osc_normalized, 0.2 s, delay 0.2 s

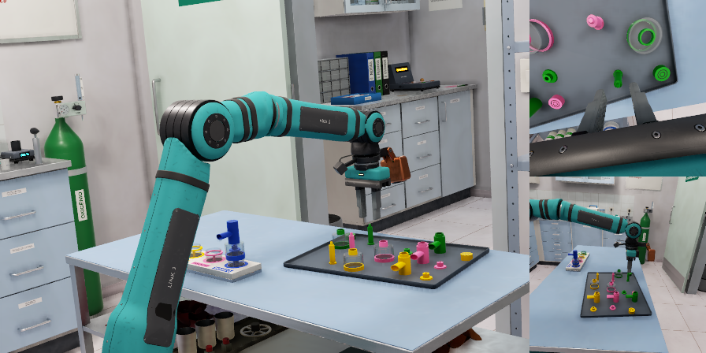R 861 -54 85, 0 0 -100, 9 100 0, 33. Camera -708 -1081 530, 74 65 -17, 65 -76 -8

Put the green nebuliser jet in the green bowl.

[0.001, 0.000, -0.081, 0.000, 0.000, 0.000, 0.39]
